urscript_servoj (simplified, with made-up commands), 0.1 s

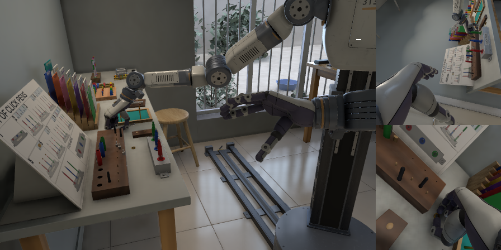R joints -3 48 64 43 42 -56 -35, 244 -859 -3, 0 0 -100, 72 -70 0, 3, tips 18 31 106, 19 55 107, 6 44 71, -10 40 64, -21 39 58. L joints 53 -6 -61 63 108 -32 -110, 563 -298 208, 48 -71 -52, 51 71 -49, 96, tips 15 12 123, 21 -106 124, 4 -106 125, -13 -107 122, -28 -104 102. Torso joints 717. Base. Camera 1085 -207 453, -85 -35 -39, -36 93 -4
right: servoj([-0.0475, 0.8440, 1.1094, 0.7511, 0.7377, -0.9700, -0.6074])
right: rq_move(246)
right: set_thumb([0.018, 0.031, 0.106])
right: set_index([0.019, 0.055, 0.107])
right: set_middle([0.006, 0.044, 0.071])
right: set_ring([-0.010, 0.040, 0.064])
right: set_little([-0.021, 0.039, 0.058])
left: servoj([0.9313, -0.1089, -1.0704, 1.0967, 1.8831, -0.5661, -1.9248])
left: rq_move(0)
left: set_thumb([0.015, 0.012, 0.123])
left: set_index([0.021, -0.106, 0.124])
left: set_middle([0.004, -0.106, 0.125])
left: set_ring([-0.013, -0.107, 0.122])
left: set_little([-0.028, -0.104, 0.102])
set_torso([0.717])
set_base([0.000, 0.000, 0.0000])

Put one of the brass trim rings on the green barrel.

right: servoj([-0.0703, 0.8449, 1.1164, 0.8108, 0.7297, -1.0136, -0.5764])
right: rq_move(251)
right: set_thumb([0.018, 0.032, 0.105])
right: set_index([0.019, 0.052, 0.107])
right: set_middle([0.006, 0.044, 0.069])
right: set_ring([-0.010, 0.041, 0.062])
right: set_little([-0.021, 0.039, 0.056])
left: servoj([0.9311, -0.1077, -1.0706, 1.0986, 1.8829, -0.5656, -1.9240])
